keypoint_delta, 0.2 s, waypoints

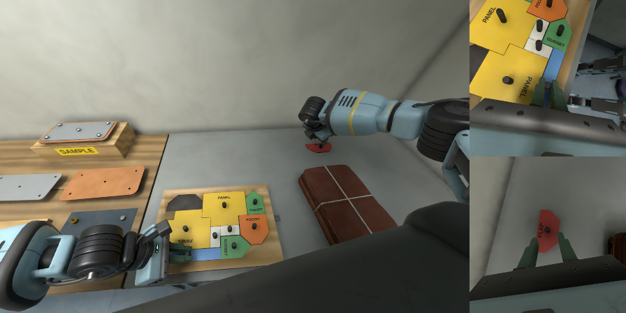R 367 474 526, 52 82 23, 42 -1 -91, 38. L -130 507 101, 58 81 13, 23 0 -97, 13. Base. Head -14 48. Camera 542, 0 74 67, 100 0 0

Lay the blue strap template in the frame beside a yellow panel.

R503503501 L500501500503500486497500514 B500500500 E500500
